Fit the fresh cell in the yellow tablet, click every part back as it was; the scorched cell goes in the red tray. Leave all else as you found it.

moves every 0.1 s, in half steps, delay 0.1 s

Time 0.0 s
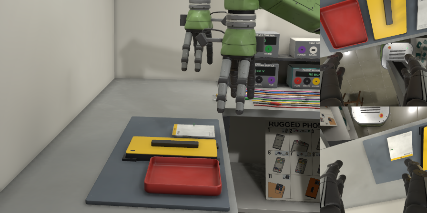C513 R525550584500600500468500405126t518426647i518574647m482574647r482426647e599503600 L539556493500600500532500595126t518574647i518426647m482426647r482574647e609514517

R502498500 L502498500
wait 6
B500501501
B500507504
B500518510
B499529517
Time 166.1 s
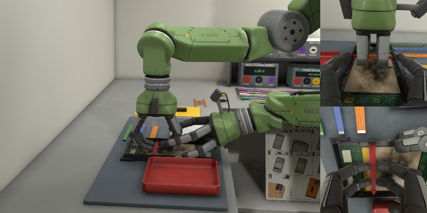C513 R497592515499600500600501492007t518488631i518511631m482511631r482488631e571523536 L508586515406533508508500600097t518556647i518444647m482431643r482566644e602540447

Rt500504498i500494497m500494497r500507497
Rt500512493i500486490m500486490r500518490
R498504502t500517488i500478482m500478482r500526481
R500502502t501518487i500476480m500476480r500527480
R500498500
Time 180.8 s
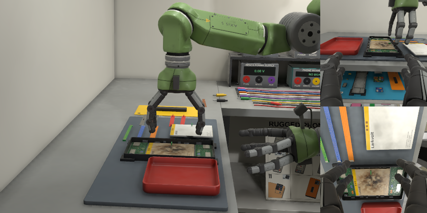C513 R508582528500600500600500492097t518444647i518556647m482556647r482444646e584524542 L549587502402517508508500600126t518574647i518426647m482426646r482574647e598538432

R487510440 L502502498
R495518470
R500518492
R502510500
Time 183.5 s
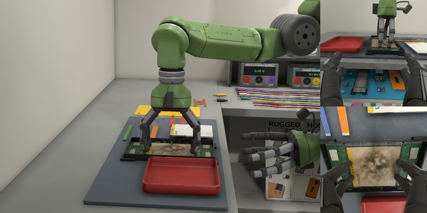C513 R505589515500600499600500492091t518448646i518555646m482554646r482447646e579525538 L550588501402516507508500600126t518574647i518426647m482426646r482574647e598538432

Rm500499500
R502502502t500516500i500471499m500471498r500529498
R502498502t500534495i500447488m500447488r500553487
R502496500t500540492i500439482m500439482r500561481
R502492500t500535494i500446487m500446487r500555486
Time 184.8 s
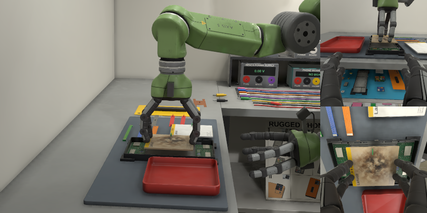C513 R505583515500600499600500492087t518449647i518551647m482551647r482447647e579524538 L550588501402517507508500600126t518574647i518426647m482426646r482574647e598538432

Rt500520499i500468497m500468497r500536496
hold
R502498496i500469497m500469497r500535497
R504496478t500519499m500470497
R507494452
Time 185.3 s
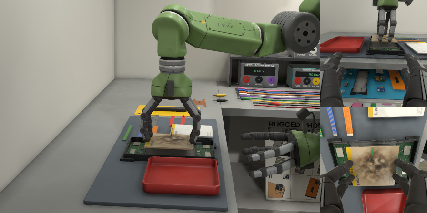C513 R505582515500600499600500492087t518449647i518551647m482551647r482447647e579524538 L550588501402517507508500600126t518574647i518426647m482426646r482574647e598538432

R512494418i500470497r500534497
R512496392
R515498382502500500500
R514498386
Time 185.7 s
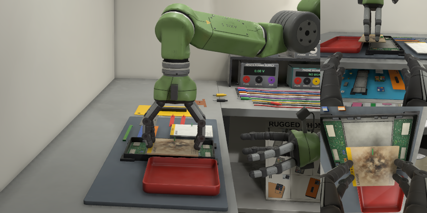C513 R507582499500600499600500492087t518449647i518551647m482551647r482447647e577523532 L550588501402517507508500600126t518574647i518426647m482426646r482574647e598538432

R514498402
R512498422
R507498446
R505498466
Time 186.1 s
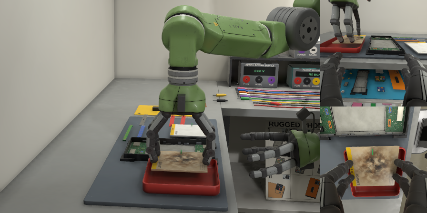C513 R510582478500600501600500492087t518449647i518551647m482551647r482447647e573520522 L550588501402517507508500600126t518574647i518426647m482426646r482574647e598538432

R504498484
hold
hold
hold
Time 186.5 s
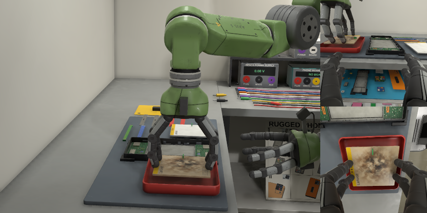C513 R511582474500600500600500492087t518449647i518551647m482551647r482447647e573519520 L550588501402517507508500600126t518574647i518426647m482426646r482574647e598538432

hold
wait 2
R500498502
hold
R502498502
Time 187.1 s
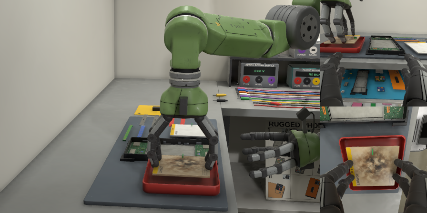C513 R510582474500600500600500492087t518449647i518551647m482551647r482447647e572519520 L550588501402517507508500600126t518574647i518426647m482426646r482574647e598538432

hold
R502500502
R502512500
R500524498500498500500
R500528498
R502524500
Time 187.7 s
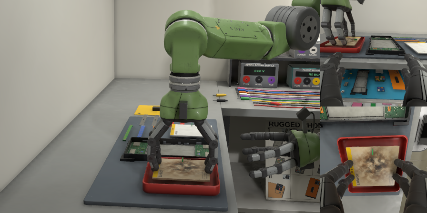C513 R510585474500600500600500493087t518449647i518551647m482551647r482447647e572520520 L550588501402517507508500600126t518574647i518426647m482426646r482574647e598538432

R504514502
R502502500500500502500
hold
hold
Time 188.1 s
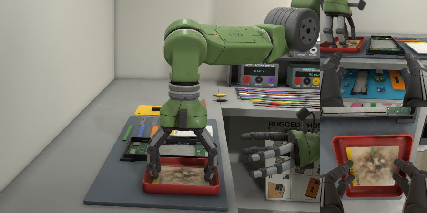C513 R510588473500600500600500493087t518449647i518551647m482551647r482447647e572521519 L550588501402517507508500600126t518574647i518426647m482426646r482574647e598538432

R502500502t500509500i500485500m500485500r500517500
Rt500501500i500501500m500501500r500501500
Rt500499500r500499500
Rt500498500i500502500m500502500r500498500
Rt500497500i500503500m500503500r500497500
Rt500496500i500504500m500504500r500496500
Ri500504500m500505500r500496500
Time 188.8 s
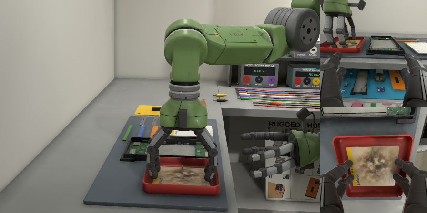C513 R510588474500600500600500493091t518447647i518554647m482553647r482445647e572521519 L550588501402517507508500600126t518574647i518426647m482426646r482574647e598538432

R502498500t500498500i500503500
R502496500m500504500
R502494500t500499500m500501500
R502490502t500498500i500499500m500499500r500501500
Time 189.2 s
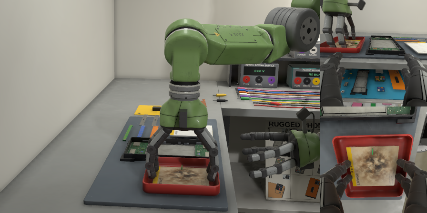C513 R510588473500600500600500493096t518444647i518557647m482558647r482442647e572521519 L550588501402517507508500600126t518574647i518426647m482426646r482574647e598538432

R502484504t500499500r500502500
R504472516
R507466536i500501500
R510472572i500501500
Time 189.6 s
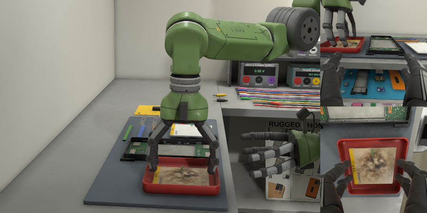C513 R511583475499600500600501493097t518443647i518556647m482557647r482443647e573520520 L550588501402517507508500600126t518574647i518426647m482426646r482574647e598538432

R516486608
R519496626
R521498632
R521500632500502500500
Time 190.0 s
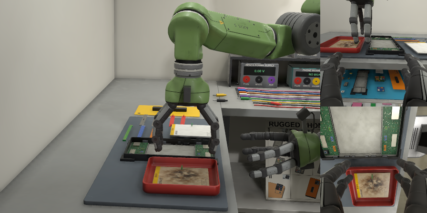C513 R513581497499600499600501493098t518443647i518557647m482557647r482443647e581524531 L550588501402517508508500600126t518574647i518426647m482426646r482574647e598538432

R519500632e547500549 Le500502500
R519500632
R519500630
R519502626
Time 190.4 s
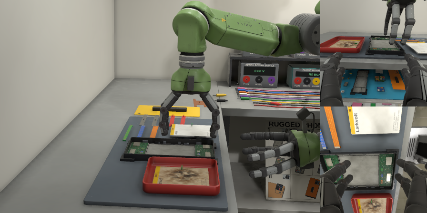C513 R517581525499600498600501492098t518443647i518557647m482557647r482443647e591525542 L550588501402517507508500600126t518574647i518426647m482426646r482574647e598538432

R517502622
R516504606500500498500
R512508584
R509518552
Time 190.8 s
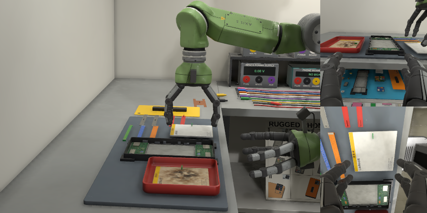C513 R520581548500600497600500492098t518443647i518557647m482557647r482443647e597525547 L550588501402516507508500600126t518574647i518426647m482426646r482574647e598538432

R505522524
R502514506
hold
R502500500
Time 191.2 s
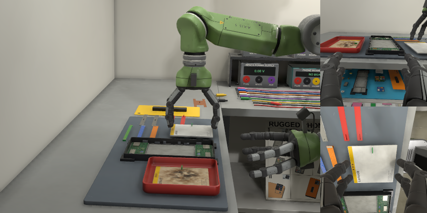C513 R521585553500600498600500492098t518443647i518557647m482557647r482443647e597526548 L550588501402517507508500600126t518574647i518426647m482426646r482574647e598538432

R502500500
hold
hold
hold
R502500498
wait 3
R500506500
R498512500
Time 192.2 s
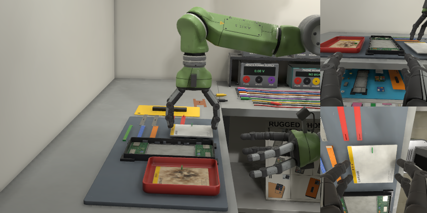C513 R521585553500600498600500492098t518443647i518557647m482557647r482443647e597526548 L550588501402517507508500600126t518574647i518426647m482426646r482574647e598538432

R498514500
R500512500
hold
R502504500i500499500
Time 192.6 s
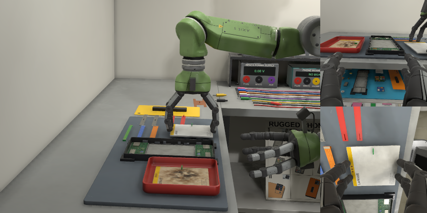C513 R520587553500600498600500492098t518443647i518557647m482557647r482443647e597527548 L550588501402517507508500600126t518574647i518426647m482426646r482574647e598538432

hold
Rt500500499
Rt500503500i500497500m500498500r500502500
Rt500505500i500495500m500496500r500505500
R502504500
Ri500494500m500495500r500505500
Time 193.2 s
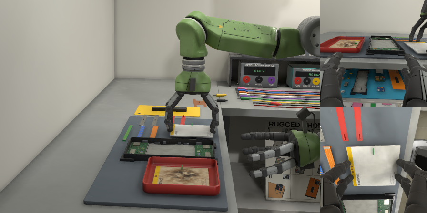C513 R520587553500600498600500492094t518445647i518555646m482555647r482446646e597527548 L550588501402516507508500600126t518574647i518426647m482426646r482574647e598538432

R504506500m500495500r500504500
Rt500503500m500495500
hold
R502502500t500508501i500484501m500486501r500515501
R502498500t500528498i500457494m500458494r500543494
R502496500t500543490i500437479m500437479r500564479
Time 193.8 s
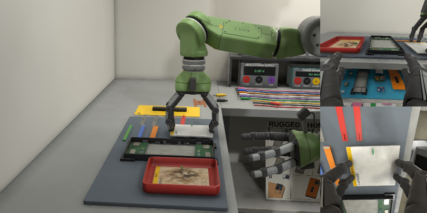C513 R520587553500600498600500492087t518449647i518552646m482552646r482447646e597527548 L550588501402516507508500600126t518574647i518426647m482426646r482574647e598538432

R500494500t500543490i500438480m500439480r500564479
R500488500t500538493i500444485m500445485r500558484
R502486500t500531496i500452490m500453490r500550490
R502484500t500523498i500462495m500463495r500540495
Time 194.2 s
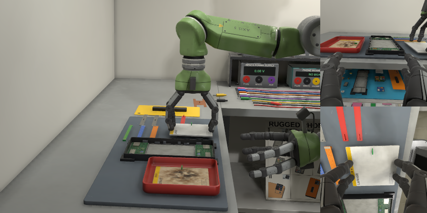C513 R520586553500600498600500492086t518449647i518551646m482551647r482447647e597526548 L550588501402517507508500600126t518574647i518426647m482426646r482574647e598538432

R502484500t500515499i500473498m500474498r500529498
Rt500511500i500479499m500480499r500523499
R502496500t500508500i500484500m500485500r500519500
Rt500507500i500485500m500486500r500517500
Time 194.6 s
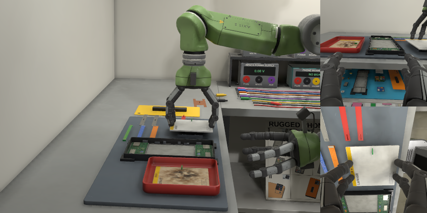C513 R520584554500600498600500492087t518449647i518551646m482551647r482447647e597526548 L550588501402516507508500600126t518574647i518426647m482426646r482574647e598538432

Rt500510500i500481500m500482500r500522500
R500498496t500516499i500473498m500474498r500530497
R494496482t500518499i500470497m500471497r500532497
R487492464t500520499i500468497m500469497r500534497
R477492439
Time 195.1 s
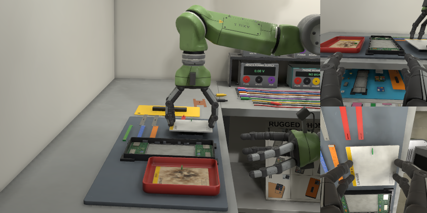C513 R519584551500600498600500492087t518449647i518551647m482551647r482447647e596525547 L550588501402516507508500600126t518574647i518426647m482426646r482574647e598538432

R472496419t500519499i500469497
R468498409m500470497r500533497
R466498407
R466498411
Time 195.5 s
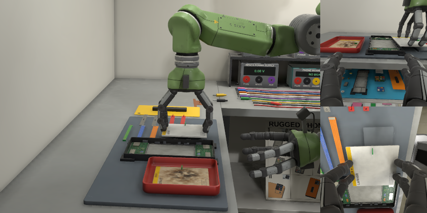C513 R514583537500600499600500492087t518449647i518551647m482551647r482447647e591525545 L550588501402517507508500600126t518574647i518426647m482426646r482574647e598538432

R472498421t500518499i500471497m500471497r500532497
R477498435
R481500448500500502500
R487502464
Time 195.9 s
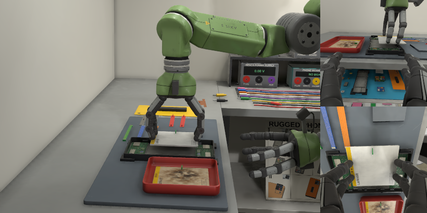C513 R508583520500600499600499492087t518449647i518551647m482551647r482447647e582524540 L550588501402517507508500600126t518574647i518426647m482426646r482574647e598538432

R492502478t500517499m500472497r500531497
R498500490
hold
R502498500
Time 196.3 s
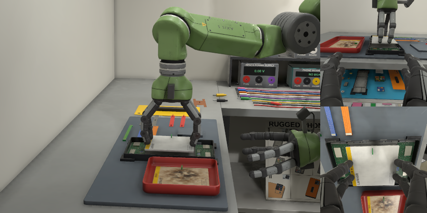C513 R506584515500600499600500492087t518449647i518551647m482551647r482447647e579524538 L550588501402517507508500600126t518574647i518426647m482426646r482574647e598538432

Ri500472498m500473498
Rr500530498
R502504500498500502500
R502510500r500531497
R502514500496500504500
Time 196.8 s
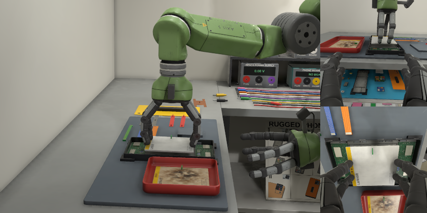C513 R506585514499600498600501492087t518449647i518551647m482551647r482447647e580524538 L550588501402517507508500600126t518574647i518426647m482426646r482574647e598538432

R500512500
R502508500498500504500
R502504500
R502504500
